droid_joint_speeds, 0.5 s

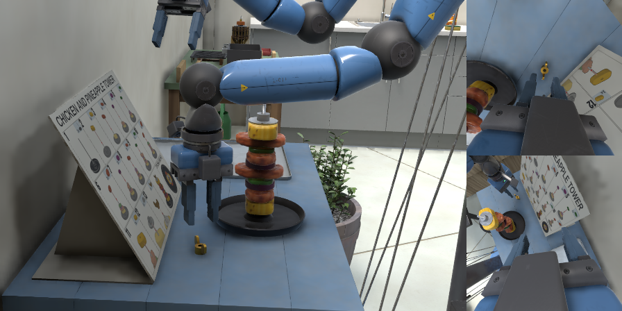R joints -1 28 96 32 -106 -51, 617 -92 328, 22 51 -83, 92 -40 0, 69. L joints 2 26 60 0 -86 104, 586 231 71, -1 0 -100, 96 27 -1, 32. Torso joints 800. Base. Camera 679 1181 474, -14 -94 -30, -99 14 3

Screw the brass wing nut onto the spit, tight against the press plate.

[0.00, 0.00, 0.00, 0.00, 0.00, 0.00, 0.27, 0.00, 0.01, -0.06, 0.00, 0.05, 0.00, 0.66, 0.000, 0.000, 0.000, 0.000]
